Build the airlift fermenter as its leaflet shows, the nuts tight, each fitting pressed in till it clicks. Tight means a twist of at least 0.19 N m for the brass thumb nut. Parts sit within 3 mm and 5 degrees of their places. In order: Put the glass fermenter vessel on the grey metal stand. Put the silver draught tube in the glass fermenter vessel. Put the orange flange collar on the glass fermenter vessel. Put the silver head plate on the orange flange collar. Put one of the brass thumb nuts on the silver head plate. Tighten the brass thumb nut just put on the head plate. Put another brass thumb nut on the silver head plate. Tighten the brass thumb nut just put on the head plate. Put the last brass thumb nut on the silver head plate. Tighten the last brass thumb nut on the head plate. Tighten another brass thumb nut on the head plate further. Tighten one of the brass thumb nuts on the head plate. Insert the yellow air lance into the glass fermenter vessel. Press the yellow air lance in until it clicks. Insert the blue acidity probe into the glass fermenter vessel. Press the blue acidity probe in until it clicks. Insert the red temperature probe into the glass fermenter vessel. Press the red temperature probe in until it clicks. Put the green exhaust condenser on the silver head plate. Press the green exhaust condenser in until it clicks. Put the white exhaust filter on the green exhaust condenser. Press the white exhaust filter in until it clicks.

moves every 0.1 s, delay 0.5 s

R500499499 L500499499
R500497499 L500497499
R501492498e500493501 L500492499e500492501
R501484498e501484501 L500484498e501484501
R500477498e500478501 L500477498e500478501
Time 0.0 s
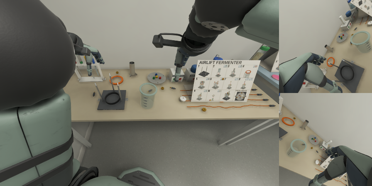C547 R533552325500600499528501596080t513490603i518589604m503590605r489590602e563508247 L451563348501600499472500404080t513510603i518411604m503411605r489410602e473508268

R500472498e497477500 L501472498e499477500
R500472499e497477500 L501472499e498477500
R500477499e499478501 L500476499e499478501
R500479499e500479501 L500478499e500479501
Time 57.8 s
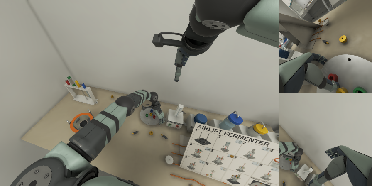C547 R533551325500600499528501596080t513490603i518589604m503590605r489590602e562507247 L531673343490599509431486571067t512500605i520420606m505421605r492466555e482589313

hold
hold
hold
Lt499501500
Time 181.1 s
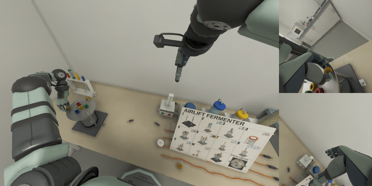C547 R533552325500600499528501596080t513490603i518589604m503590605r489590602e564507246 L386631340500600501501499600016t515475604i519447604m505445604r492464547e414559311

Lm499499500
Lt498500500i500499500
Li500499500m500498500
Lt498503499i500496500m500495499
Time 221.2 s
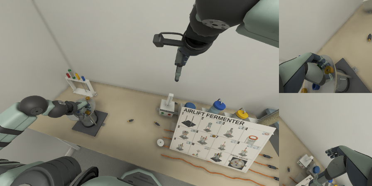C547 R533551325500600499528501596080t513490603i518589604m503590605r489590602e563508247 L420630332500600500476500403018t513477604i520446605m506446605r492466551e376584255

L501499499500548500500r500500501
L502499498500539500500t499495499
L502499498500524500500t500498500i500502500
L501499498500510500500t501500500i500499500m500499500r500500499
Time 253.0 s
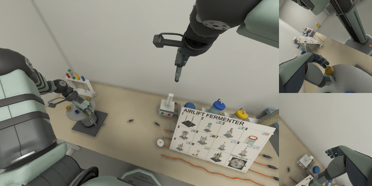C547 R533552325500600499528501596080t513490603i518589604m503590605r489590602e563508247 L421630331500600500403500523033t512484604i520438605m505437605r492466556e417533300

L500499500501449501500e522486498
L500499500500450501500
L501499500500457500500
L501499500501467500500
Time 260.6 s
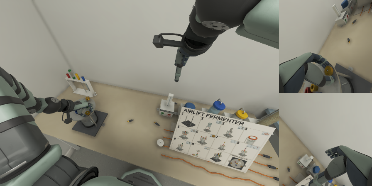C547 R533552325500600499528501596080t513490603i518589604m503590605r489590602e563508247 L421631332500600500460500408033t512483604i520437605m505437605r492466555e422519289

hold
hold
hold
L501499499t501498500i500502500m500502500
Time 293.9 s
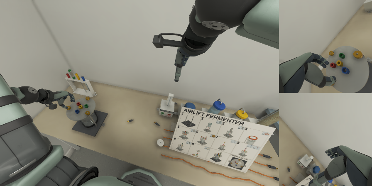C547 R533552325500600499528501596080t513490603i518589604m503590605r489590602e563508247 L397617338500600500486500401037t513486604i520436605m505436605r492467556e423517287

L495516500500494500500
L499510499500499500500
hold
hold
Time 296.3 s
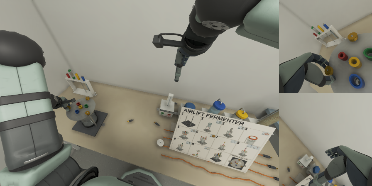C547 R533552325500600499528501596080t513490603i518589604m503590605r489590602e563508247 L387631341500600500554500416029t513482604i520440605m505440605r492467556e433525301

Lt503473490i498512496m500511495r500500497
Lt504469486i498515494m500514494
L500498500500507500500r500500498
L501498500500519500500t503469486i498517494m499514494r500500498
L501498500500534500500r500500498
L501498500500546500500r500500498
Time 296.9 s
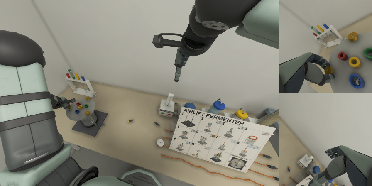C547 R533552325500600499528501596080t513490603i518589604m503590605r489590602e563508247 L387631341501600500554499416020t513477604i520445605m505445604r492466555e433525301

L501498499501552500500t502473488i498514495m501511495r500500498
L501499499501554500500t501477491i499511497m501508497r500500498
L502499499500555500500t501480493i499509497m501507497r500500498
L503499499500556500500t500483495i498508498m500506498r500499498
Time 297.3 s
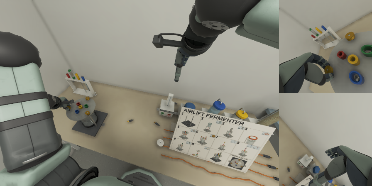C547 R533552325500600499528501596080t513490603i518589604m503590605r489590602e563508247 L387631341501600499544499410017t514476604i520445605m505447604r492466552e429525300

L503499499500555500500t500487496i498507498m500505498
L503499498500555500500t500488497i499505499m500504499
L503500497500554500500t500489497m500503499r500499499e470541494
L502500497500554500500t501484495i499507498m500505498e471542490
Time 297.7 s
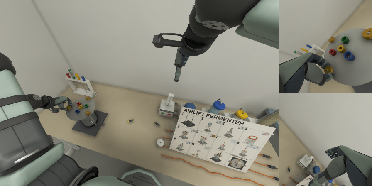C547 R533552325500600499528501596080t513490603i518589604m503590605r489590602e564508248 L387631341500600500476500403017t514476604i520446605m505447604r492466549e413531296

L501499497500554500500t501479493i499508497m500506497e479539494
L501499497499554500500t501477492i499509497m500508497r500499500
L502499497499554500500t501475490i498512496m500510496
L502499497499554500500t502472488i498513495m500512495
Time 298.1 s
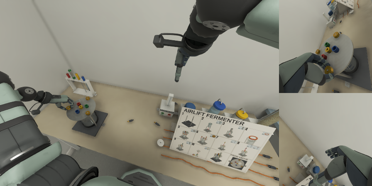C547 R533552325500600499528501596080t513490603i518589604m503590605r489590602e564508247 L388631341500600500414500449018t513477604i520446605m505447604r492465548e401545296

L502499497500554500500i498514495e523505525
L502499497500555500500t501474489m500511495e530494527
L501498496500554501500t500476491i497512496m500510496e534490527
L500499497500553501500t499480493i497510497m500507498e538492526
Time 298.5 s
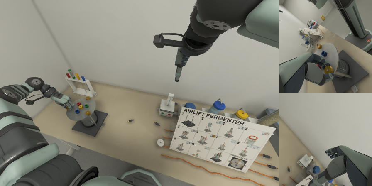C547 R533551325500600499528501596080t513490603i518589604m503590605r489590602e564508247 L388631341499600500403499525017t514476604i520446605m505447604r492464547e393560295

L500498497499547500500t498485496i498507498m501504499e539497525
L500499497499535500500t497488497i499506499m501504499e540497521
L501499497499525500500t495490497i500504499m501502499
L502498497500518500500t496494498i500502499
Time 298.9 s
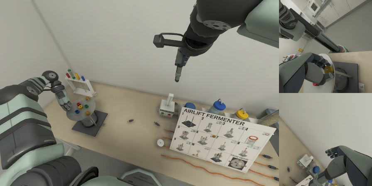C547 R533552325500600499528501596080t513490603i518589604m503590605r489590602e564508247 L387631341500600501448499586016t515476604i521446605m504447604r492464547e401562304

L501498498501510500500t499499500i500501500m500501500
L501498498t499500500i499500500m499500500
Lt499501500i499500500m499500500
Li500500499m500499500
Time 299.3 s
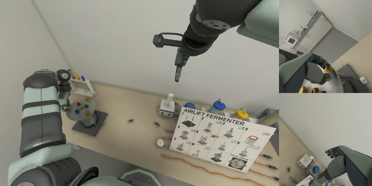C547 R533552325500600499528501596080t513490603i518589604m503590605r489590602e564508247 L387631340500600500515500599017t517477605i519447605m505447605r492464547e422560316

Lt499501500i500499500
Lt499504500i500496500m500495500
Lt497507499i500493500m500492499r500501503
Lt496505500i501494500r500502505
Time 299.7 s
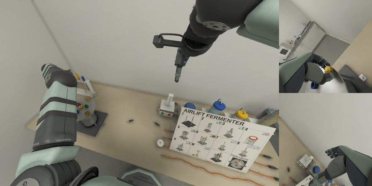C547 R533552325500600499528501596080t513490603i518589604m503590605r489590602e563508247 L387631340500600500528500596019t518478605i519445605m505446605r492464547e429560318

Li501497500m501497500r500502506
L500500497500496500500t498500500
L500500497500485500500r500500503e478489490
L500499498501473500500t499499500r500500502
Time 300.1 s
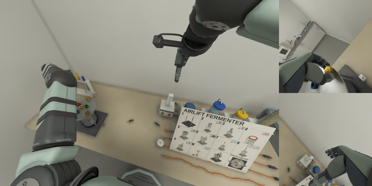C547 R533552325500600499528501596080t513490603i518589604m503590605r489590602e563508247 L387631340500600500528500596026t517481605i519442605m504443605r492464547e429560318

L502499497500462500500
L502498498500455500500
L502498498500452500500r500500501
L502499499500452500500
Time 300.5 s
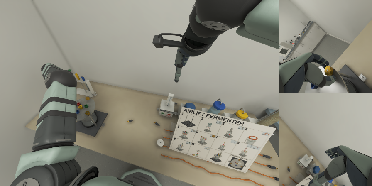C547 R533552325500600499528501596080t513490603i518589604m503590605r489590602e563508247 L387631340500600500526500597034t514485604i520438605m505438605r492466553e428560318

L502499499500453500500
L502499499501452500500
L501499498501452500500
L501499498500455500500
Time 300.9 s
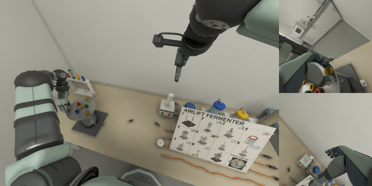C547 R533551325500600499528501596080t513490603i518589604m503590605r489590602e563508247 L387631340500600500476500597033t513484604i520438605m505438605r492466555e412555310

L501499498500463500500
L501499499500473500500
L501499499500486500500
hold
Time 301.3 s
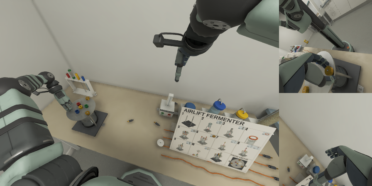C547 R533551325500600499528501596080t513490603i518589604m503590605r489590602e564508247 L388631340500600500415500552033t513484604i520438605m505438605r492466556e397553296

hold
hold
hold
hold
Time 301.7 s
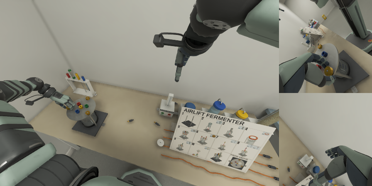C547 R533551325500600499528501596080t513490603i518589604m503590605r489590602e564508247 L388631341500600500400500509033t513484604i520438605m505438605r492466556e393549290

hold
L500498498
L499498498t500498500i500501500m500501500
Lt500495500i500505500m500505500
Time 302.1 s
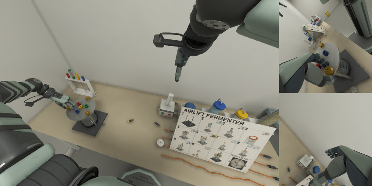C547 R533551325500600499528501596080t513490603i518589604m503590605r489590602e564508247 L388631341500600500400500505033t513484604i520438605m505438605r492466556e393549289

Lt500492500i500508500m500508500
Lt500490500i500510500m500510500
Lt500494498i500503499m500503499r500500499
Lt502476490i498510496m499511494r500500498
L500499499t505460477i497518492m499519489r500500497
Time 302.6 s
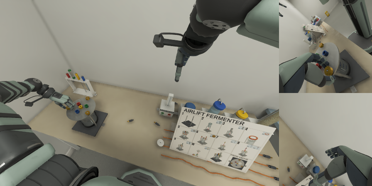C547 R533551325500600499528501596080t513490603i518589604m503590605r489590602e564508247 L387631340500600500400500505031t513483604i520439605m505439605r492466556e393549289

Lt504466483i498516494m499517492
Lt503466483i498517494m499518492r500500498
Lr500500498
Li497517493r500500498
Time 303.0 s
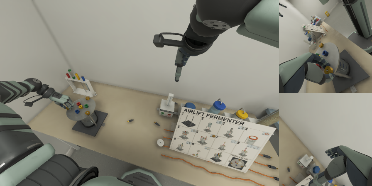C547 R533551325500600499528501596080t513490603i518589604m503590605r489590602e564508247 L387631341500600500400500505019t513477605i520446605m505444606r492466556e393549289

Lt503464480i497518492m497520490r500500498
Lt504460476i497521491m497522489r500500498
L501498499500501501500t506456468i497524488m498525485r500500498
L501498499500506501500m500525486r500500498
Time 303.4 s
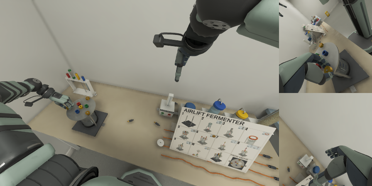C547 R533551325500600499528501596080t513490603i518589604m503590605r489590602e564508247 L387631341500600500400500505016t514474604i520446605m506445605r492466552e393549289

L501498499500511500500t504460474i496521491m500523488r500499498
L502498499501513500500t504457470i497524488m500525486
L501498500501513500500i499525488m500524486
L501498500500512500500r499499499
